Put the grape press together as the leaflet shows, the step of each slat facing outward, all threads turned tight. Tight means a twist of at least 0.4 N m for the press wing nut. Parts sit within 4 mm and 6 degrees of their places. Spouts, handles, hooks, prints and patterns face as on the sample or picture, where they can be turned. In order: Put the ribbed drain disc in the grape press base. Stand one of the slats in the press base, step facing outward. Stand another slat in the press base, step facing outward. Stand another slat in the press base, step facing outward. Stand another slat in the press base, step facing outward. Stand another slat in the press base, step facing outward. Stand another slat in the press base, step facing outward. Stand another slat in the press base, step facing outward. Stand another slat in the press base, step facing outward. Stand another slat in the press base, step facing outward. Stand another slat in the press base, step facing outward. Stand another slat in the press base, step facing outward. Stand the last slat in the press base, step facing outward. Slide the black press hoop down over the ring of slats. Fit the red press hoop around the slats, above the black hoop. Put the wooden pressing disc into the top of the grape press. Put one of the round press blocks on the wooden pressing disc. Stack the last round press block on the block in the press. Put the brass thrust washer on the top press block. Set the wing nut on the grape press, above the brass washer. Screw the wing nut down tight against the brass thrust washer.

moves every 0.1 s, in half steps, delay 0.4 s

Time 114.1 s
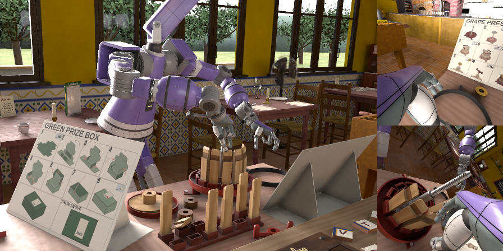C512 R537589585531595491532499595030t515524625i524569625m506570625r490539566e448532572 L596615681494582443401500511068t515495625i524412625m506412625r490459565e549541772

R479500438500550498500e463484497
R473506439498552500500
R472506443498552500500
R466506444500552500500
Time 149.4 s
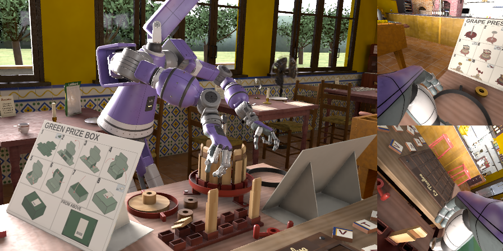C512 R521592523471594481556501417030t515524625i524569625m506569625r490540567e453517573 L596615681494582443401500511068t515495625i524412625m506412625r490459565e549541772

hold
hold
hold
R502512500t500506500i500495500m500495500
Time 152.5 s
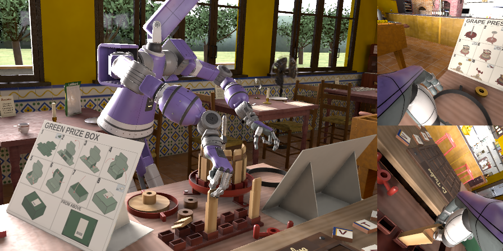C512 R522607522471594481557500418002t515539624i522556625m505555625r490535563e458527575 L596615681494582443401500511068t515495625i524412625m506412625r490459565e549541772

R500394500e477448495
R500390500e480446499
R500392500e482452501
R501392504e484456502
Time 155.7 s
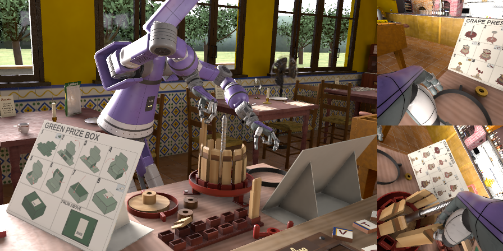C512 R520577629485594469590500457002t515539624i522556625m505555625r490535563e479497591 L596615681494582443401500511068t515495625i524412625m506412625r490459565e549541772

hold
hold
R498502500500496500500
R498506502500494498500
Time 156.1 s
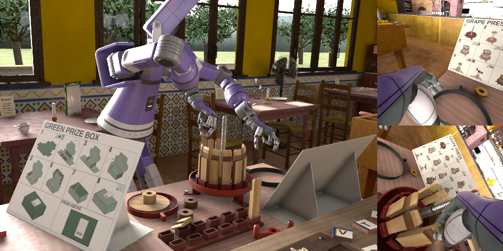C512 R520588629485594469590500457002t515539624i522556625m505555625r490535563e483505592 L596615681494582443401500511068t515495625i524412625m506412625r490459565e549541772

R498508502500492498500
R498506502502494498500
hold
R498502500500498500500
hold
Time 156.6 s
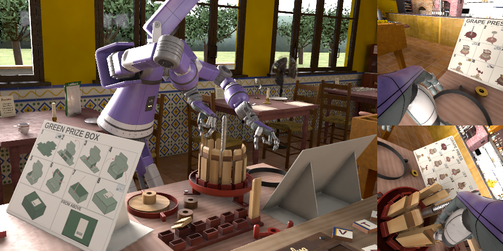C512 R520589629486594469591500459002t515539624i522556625m505555625r490535563e483506591 L596615681494582443401500511068t515495625i524412625m506412625r490459565e549541772

hold
R502502502
R502504502
R502508502
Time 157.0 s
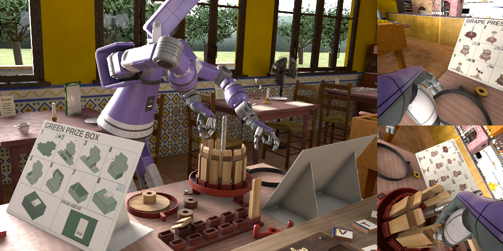C512 R519590629488594469592499462002t515539624i522556625m505555625r490535563e483506591 L596615681494582443401500511068t515495625i524412625m506412625r490459565e549541772

R500514500
R500522500e509510505
R500526500
R500528500
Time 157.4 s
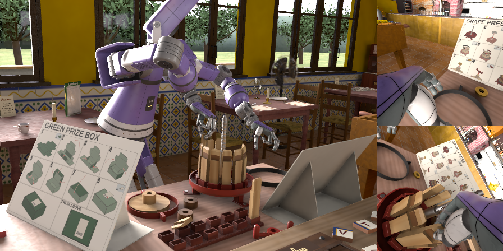C512 R520590629488594469593499462002t515539624i522556625m505555625r490535563e483507591 L596615681494582443401500511068t515495625i524412625m506412625r490459565e549541772

R500526500
R500516500
R500506500
hold
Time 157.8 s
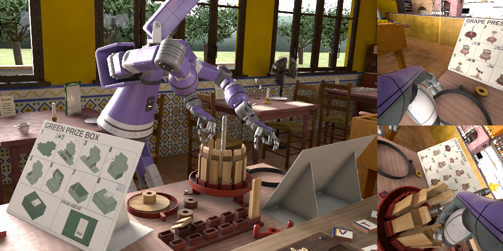C512 R520595629488594469593499462002t515539624i522556625m505555625r490535563e485509592 L596615681494582443401500511068t515495625i524412625m506412625r490459565e549541772

hold
R500500500t503521491i499489496m500490495
R500498500t501500500i500499500m500499500
Rt500499500i500501500m500501500
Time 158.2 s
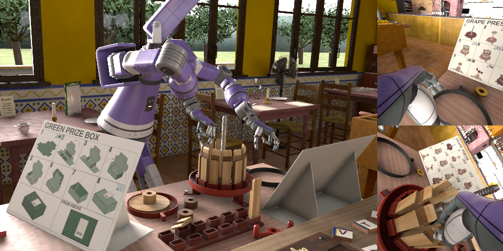C512 R520599629488594469593499462002t515539624i522556625m505555625r490535563e486512592 L596615681494582443401500511068t515495625i524412625m506412625r490459565e549541772

R500496500t500499500i499502500m500502500
R500482500t500500499m500502499
R499468496t500499500i500502500m500502500
R502456471502504500500t500491500i501508500m500508500r500502501e467462483
R502454443502508500500t500488500i501511500m501511500r500504502e445456466
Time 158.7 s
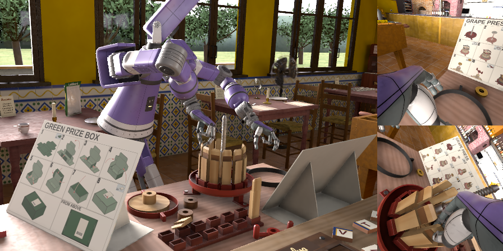C512 R520598629488594469593499462007t515536624i522558626m505557625r490535563e486512592 L596615681494582443401500511068t515495625i524412625m506412625r490459565e549541772

R502466419504512497500t500491500i501508500r500504502e427468454
R502486403504514497500r500503502e420484451
R505492394503514495500e414508450
R503496394504514497500e410526448
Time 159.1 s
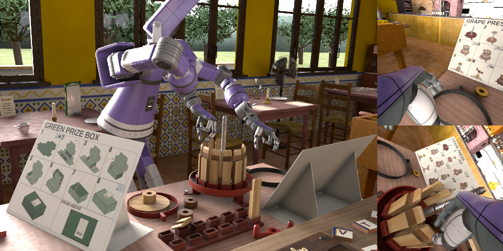C512 R520591625488594469592499460017t515531624i522563626m505563625r490536564e482507590 L596615681494582443401500511068t515495625i524412625m506412625r490459565e549541772

R501496397504514497500
R503494396503514495500i501500500e425526470
R507492396503514495500
R507496396504514497500
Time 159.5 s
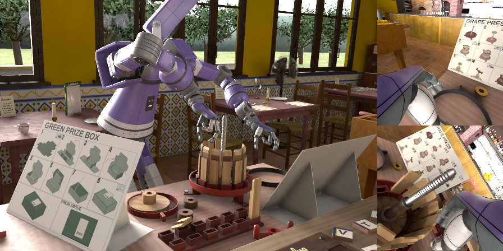C512 R520587605487596474587499451030t515524624i523569626m506569625r490540566e465504580 L596615681494582443401500511068t515495625i524412625m506412625r490459565e549541772

R518494398504514497500
R533496404503514495500
R552496416503516495500e529502506
R570496427504516497500e554502512
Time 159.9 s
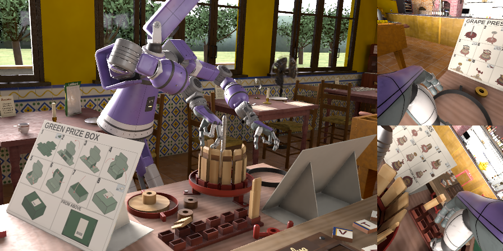C512 R521586582486597478582499442030t515524624i524569626m506569625r490540566e448509573 L596615681494582443401500511068t515495625i524412625m506412625r490459565e549541772

R583496444503516495500e574504520
R593498456503516495500
R598498466503514495500
R597508470503514495500
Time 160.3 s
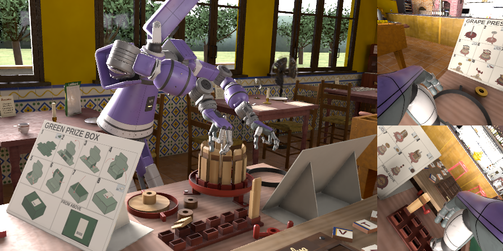C512 R530585562486598483574499433030t515524624i524569626m506569625r490540566e447510572 L596615680494582443401500511068t515495625i524412625m506412625r490459565e549541772

R581534476503516495500
R560556483503516495500
R535556493502512498500
R512540500500506498500
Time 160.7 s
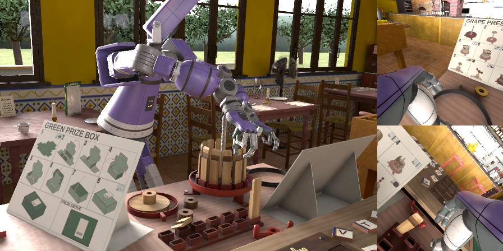C512 R549585552487598488566500425030t515524624i524569626m506569625r490540566e464513577 L596615681494582443401500511068t515495625i524412625m506412625r490459565e549541772

R503522504
R500508502
hold
hold
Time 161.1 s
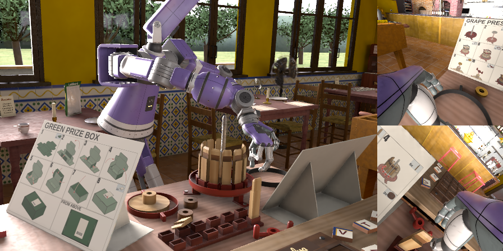C512 R560595549487599492558501419030t515524624i524569626m506569625r490540566e480524586 L596615681494582443401500511068t515495625i524412625m506412625r490459565e549541772

R500512500500502500500t500503500i500496499m500498500
R500524500t500505500i500494499m500496500e509508507
R500536500i500495500m500496500
R502538498t500504500i500496500m500496500
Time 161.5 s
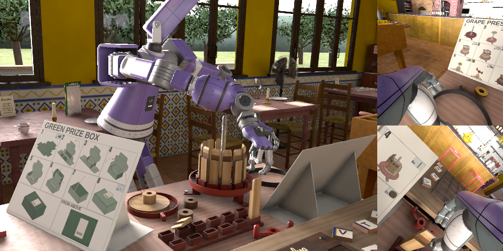C512 R560597549488599492558500419030t515524624i524569626m506569625r490540566e480526587 L596615681494582443401500511068t515495625i524412625m506412625r490459565e549541772

R500536498t500504500i500496500m500496500
R500528500t500504500i500495500m500496500
R500514500t500504500i500496500m500496500
Rt500504500i500496500m500496500
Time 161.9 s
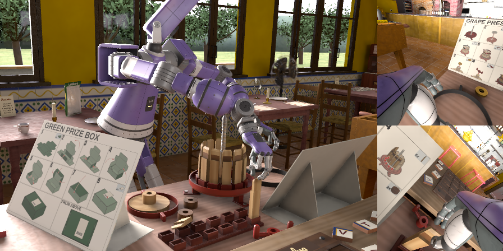C512 R560603549488599492557500418021t515529624i524564625m506565625r490540566e482528588 L596615681494582443401500511068t515495625i524412625m506412625r490459565e549541772

R500500500t500504500i500495500m500496500
Rt500504500i500495500m500496500
Rt500499500i499500500m500496500
Rm500495500
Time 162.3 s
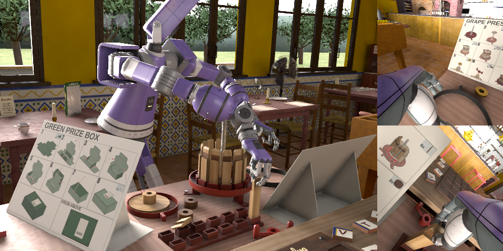C512 R560607549488599492557500418011t515533624i524558625m506560625r490540566e483532589 L596615681494582443401500511068t515495625i524412625m506412625r490459565e549541772

Rt501510497i499495498m500497498
Rt503527490i498486495m500492495r500501498
Rt505539480i496480492m499485491r500500497
Rt506541477i495479490m498482489r500500497
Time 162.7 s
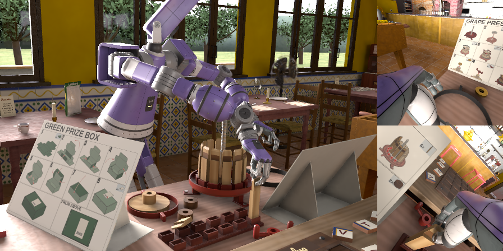C512 R560607549488599492557500418007t515534625i524556626m506556625r490540566e483532589 L596615681494582443401500511068t515495625i524412625m506412625r490459565e549541772

Ri494478489m498481489r500500497
Rr500500497
Rr500500497
Rr500500497
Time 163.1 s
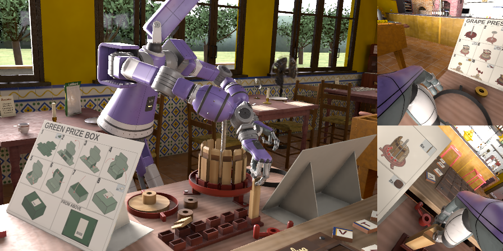C512 R560607549488599492557500418002t515537624i524554626m507555625r490540564e483532589 L596615681494582443401500511068t515495625i524412625m506412625r490459565e549541772

hold
Rr500496501
hold
hold
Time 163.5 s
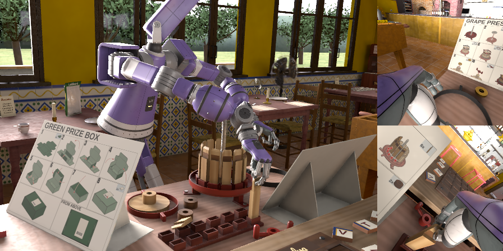C512 R560607549488599492557500418002t515537624i524554626m506555625r490540560e483532589 L596615681494582443401500511068t515495625i524412625m506412625r490459565e549541772

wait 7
R500484500
R500462500
R500432500
R499412506e486442484
R489420536e477436481
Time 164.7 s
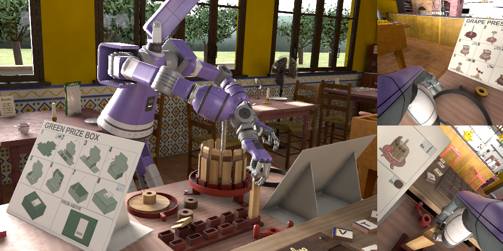C512 R560607549488599492557500418002t515537624i524554626m506555625r490536561e483532589 L596615681494582443401500511068t515495625i524412625m506412625r490459565e549541772

R484446569500502500500e475448483
R495474592500512500500e501466504
R513494603502522502500e537484529
R528500609502528502500e560496550
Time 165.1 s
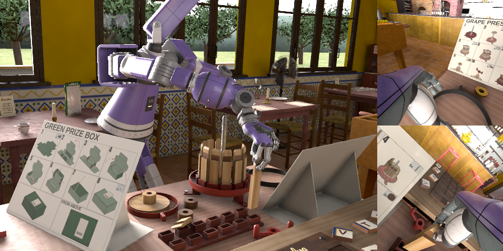C512 R560592550489599492557500418002t515538624i524554626m506555625r490536561e480523587 L596615681494582443401500511068t515495625i524412625m506412625r490459565e549541772

R536500608500532502500e568506565
R538500608500532500500e571512575
R538502608500532500500e568518581
R534500606500534500500
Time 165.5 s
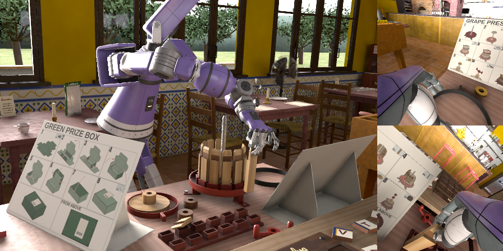C512 R560587570488599494548500412002t515538624i524554626m506555625r490536561e480515587 L596615681494582443401500511068t515495625i524412625m506412625r490459565e549541772

R528500609500534500500e556534591
R520498608500532500500e545544588
R512500611500532502500e538548596
R502502609500534502500e532544596
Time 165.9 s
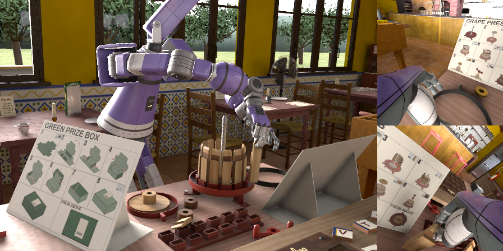C512 R568587593487599497525500403002t515538624i524554626m506555625r490536561e495517602 L596615681494582443401500511068t515495625i524412625m506412625r490459565e549541772

R489500605500534500500
R459500591500538500500
R429498569500538500500e495500480
R409498541500536500500e485476441
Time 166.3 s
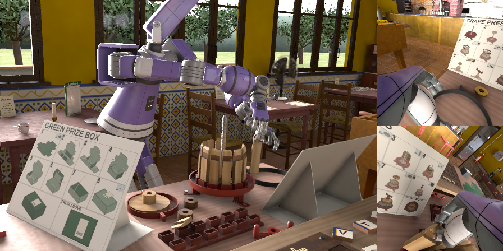C512 R572587617486599500500500400002t515538624i524554626m506555625r490536561e505526622 L596615681494582443401500511068t515495625i524412625m506412625r490459565e549541772

R404500520500532502500e482462432
R422508507501524504500e485478450
R454514503501516504500e490498473
R480510501500510502500
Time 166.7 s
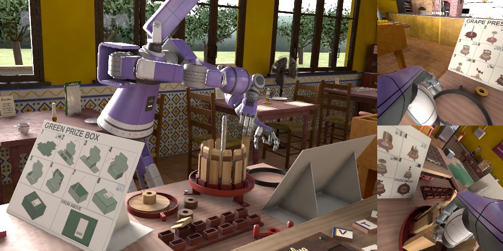C512 R562586636487599504473501404002t515538624i524554626m506555625r490536561e508529630 L596615681494582443401500511068t515495625i524412625m506412625r490459565e549541772

hold
hold
hold
R500504500500502500500
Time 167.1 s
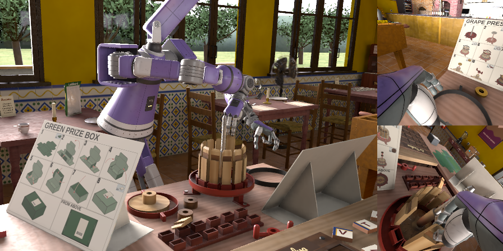C512 R548588638487599505458500409002t515538624i524554626m506555625r490536561e504525619 L596615681494582443401500511068t515495625i524412625m506412625r490459565e549541772

R500506500498504498500
R500508500496506499500
R500508500496506499500
R500504500498504498500
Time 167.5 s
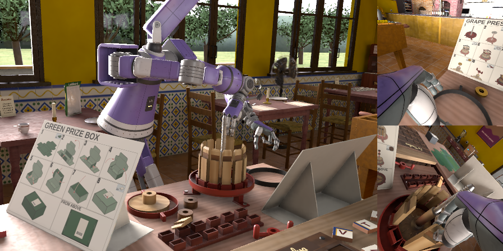C512 R548588638487599506456499410002t515538624i524554626m506555625r490536561e504525619 L596615681494582443401500511068t515495625i524412625m506412625r490459565e549541772

hold
hold
hold
R500504498
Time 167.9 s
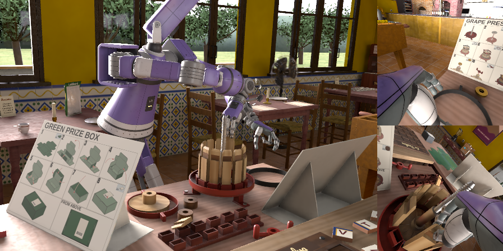C512 R548590638489599504453498412002t515538624i524554626m506555625r490536561e505526620 L596615681494582443401500511068t515495625i524412625m506412625r490459565e549541772

R500508498
R500510498
R502514500
R502520500
R500526500e498526502
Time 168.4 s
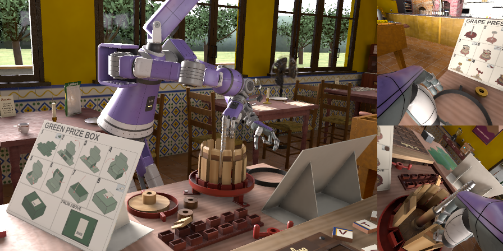C512 R548590638489599504453498412002t515538624i524554626m506555625r490536561e505527620 L596615681494582443401500511068t515495625i524412625m506412625r490459565e549541772

R500528500
R500528500
R500516500e498518502
hold
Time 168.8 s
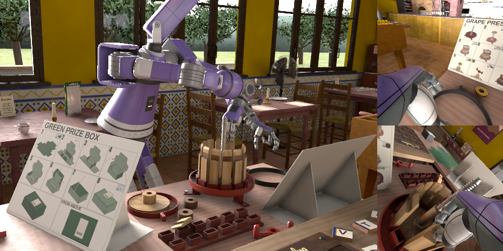C512 R548594638489599503453498412002t515538624i524554626m506555625r490536561e505529620 L596615681494582443401500511068t515495625i524412625m506412625r490459565e549541772

R498502500
hold
R500502500t505531485i496483492m499486492 Lt500498500i500502500m500503500
Rt501511496i499494498m500495498 Lt500493500i500508500m500508500
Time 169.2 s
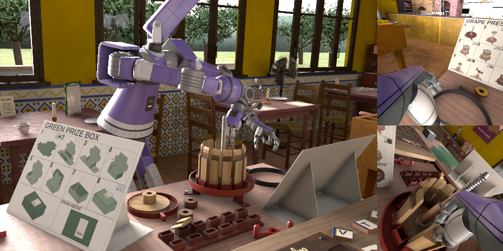C512 R548598638489599504452498412002t514538624i524554626m506555625r490536561e504534621 L596615681494582443401500511068t515495625i524412625m506412625r490459565e549541772

R500500500t500499500i498501500m501500500 Lt500489500i500512500m500512500
Ri497502500m501502500 Lt500489500i500512500m500512500
R502496500t500499500i499502500m500502500 Lt500490500i500511500m500511500
R502482500t500499500i500503500m500502500e502482498 Lt500491500i500506500m500505500
R500462500t500496500i500507500m500505500r500501501e503462495 Lt500498499m500502499
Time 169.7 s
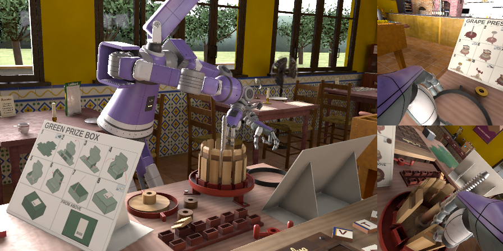C512 R548598638489599503453498412003t515536624i527553625m505555625r490536561e504534621 L596615681494582443401500511063t515493625i524415626m506415625r490459565e549541772

R500432500498494500500t500491500i499511500m500511500r500502503e503436495 Lt501484496i499510498m500509497r500500499
R500406500496486503500t501486500i499515500m500515500r500502504e502412500 L500498498t500499500i500501500m500501500r500501501
R498392502493478505500t501484500i500516500m500517500r500502503e499398506 L495490491502504498500t501487498i499506499m500505499r500500499
R493398507491470505500t500487500i500513500m500513500r500502502e493402509 L489476479503508493500t500505502i500496501m500497502r500500501
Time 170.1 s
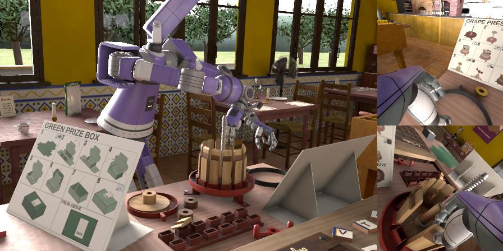C512 R548597638489599504453498412008t514534624i524557626m506558625r490536561e504533621 L596615681494582443401500511035t515479625i524429626m506429625r490459565e549541772

R469424521489462506500t500492500m500507500e488420504 L480454460503514490500
R442460533489458506500r500501501e485442496 L474434443504518487500
R425508541489460508500e493480495 L468424436506522485500m500499500
R419544542491466505500e504516499 L468422434506522483500t500501500
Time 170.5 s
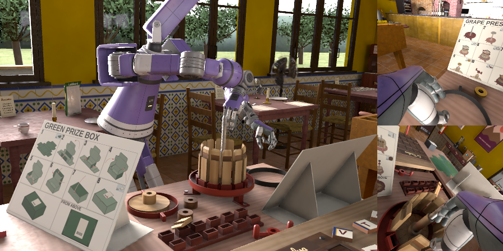C512 R548578638487599499461495408038t515521625i524573626m506574625r490538564e505515620 L595614680494582443401501512023t515471623i524434625m506433624r490460566e549541772

R416562536491468505500e508532501 L468422432506522483500
R419562524491468505500e508536503 L468420434506522483500
R419568502491466507500e505546491 L468424434506522485500
R422570477491464507500e499548482 L468422432506524483500
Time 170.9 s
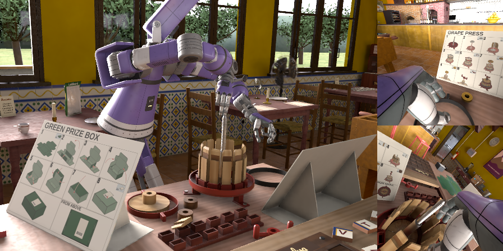C512 R537569643486598487490485402053t515513625i524580626m506581625r490540566e502503620 L590601669495584447403509524029t515475625i524431626m506431626r490460566e551539770

R434568451491466505500e491546465 L468422432506524483500
R446562433491466505500e483544452 L468422432506522483500
R454558420491468505500e473538441 L466420432504522483500
R459554415491470505500e469526440 L466422432504522483500
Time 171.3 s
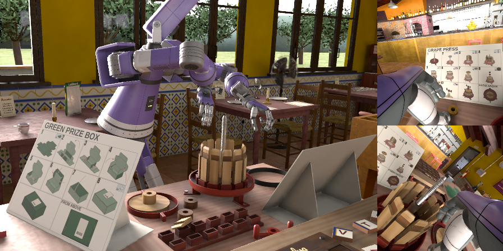C512 R519583648487596476516478404053t515513625i524580626m506581625r490540566e504511620 L583584655497587451411520540030t515476625i524431626m506431625r490460566e556536763

R465550412493472505500e463518441 L468422434506522483500
R471550409493472505500e449524429 L468424436506522485500
R476548404490470503500e436528420 L468420432506524485500
R482546402490468503500e414530411 L468420430506524483500
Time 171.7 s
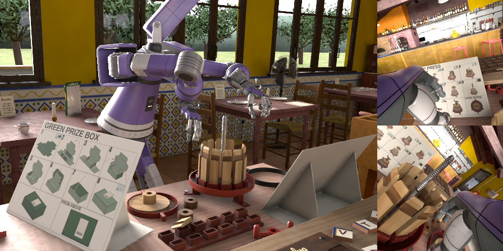C512 R507597634490594466541473413053t515513625i524580626m506581625r490540566e500520610 L576567640500589455422529556030t515476625i524431626m506431625r490460566e562533752

R488544403492468503500e376540397 L466424432506522483500
R492542400492470503500e342544398 L466422434504522483500
R497538395490470501500e339530420 L468422436504522483500
R505534392490468501500e351512445 L468420434506522483500
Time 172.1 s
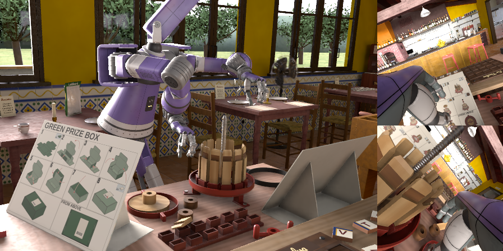C512 R500608614495591459560470426053t515513625i524580626m506581625r490540566e489525595 L569550626504591459437535570030t515476625i524431626m506431625r490460566e566525737

R507532396492470503500e376500465 L468424436506522483500
R509532394492470503500e390500480 L468422434504522483500
R511532391490468501500e400506490 L468424436504522483500
R510530389490468501500e413512498 L469426440504520485500
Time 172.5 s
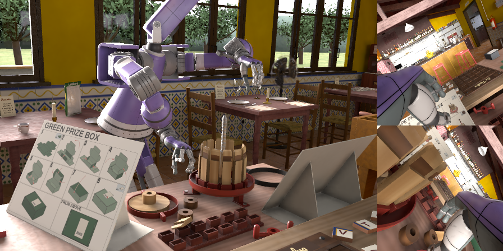C512 R498617592502588453576468444053t515513625i524581626m506581625r490540566e459533575 L561533611509592461455539580030t515476625i524431626m506431625r490460566e566514722

R509532394492470501500e430518504 L477446455505516489500
R510530400492472503500e448524505 L486468470503510492500
R507520422494480503500e467522507 L494484487
R505512449496488501500e480518505
